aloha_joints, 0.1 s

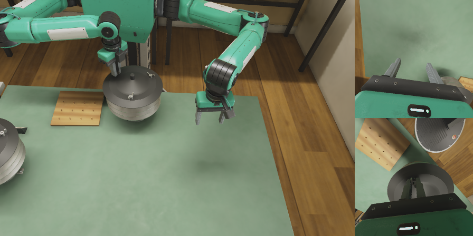R joints 96 11 -80 107 -81 98 -144, 440 61 206, 0 0 -100, -87 49 1, 12. L joints 110 54 -99 78 -81 99 -144, 654 437 243, 0 1 -100, 22 -98 -1, 70. Torso joints 554. Camera 1215 336 945, -62 -1 -79, -11 99 8
[1.915, 0.946, -1.737, 1.365, -1.409, 1.723, -2.510, 0.64, 1.679, 0.193, -1.405, 1.872, -1.414, 1.710, -2.506, 0.11, 0.554]

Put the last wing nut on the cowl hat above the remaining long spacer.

[1.915, 0.946, -1.737, 1.364, -1.409, 1.723, -2.511, 0.64, 1.670, 0.193, -1.413, 1.876, -1.426, 1.702, -2.505, 0.00, 0.553]
